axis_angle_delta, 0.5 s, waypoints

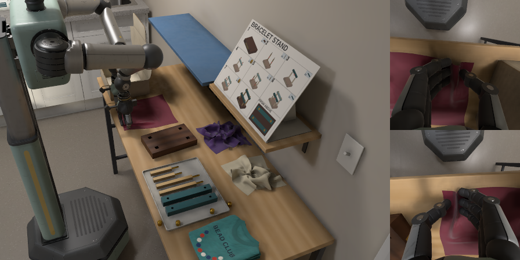R 347 9 18, 1 -1 -100, -3 100 -1, 14, tips 0 -17 145, 23 16 146, 0 15 146, -23 15 147. L 352 184 18, 0 0 -100, 0 100 0, 15, tips 0 17 145, 23 -16 146, 0 -16 146, -23 -16 146. Base. Camera 67 -1433 1113, 32 72 -61, 92 -39 3

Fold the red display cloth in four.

right position: 0.0 0.5 -0.2; rotation: -0.89 -0.45 -0.09 0.2; gripper: 0.0; thumb: 0.0 0.9 0.0; index: 0.0 -0.8 0.1; middle: 0.0 -0.9 0.0; ring: 0.0 -0.9 0.0
left position: 0.0 -0.4 -0.2; rotation: 0.98 -0.20 0.06 0.1; gripper: 0.0; thumb: 0.0 -1.0 0.0; index: 0.0 0.7 0.1; middle: 0.0 0.7 0.1; ring: 0.0 0.9 0.0
base: 0.0 0.0 0.0
